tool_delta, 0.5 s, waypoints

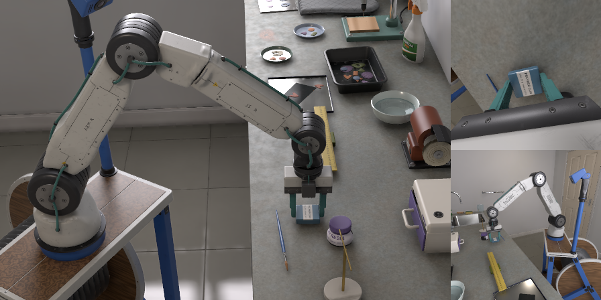R 135 1188 1392, 0 100 0, 100 0 -5, 57. Camera 1209, -3 58 81, 100 5 0

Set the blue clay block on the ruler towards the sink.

R553515458500504499496
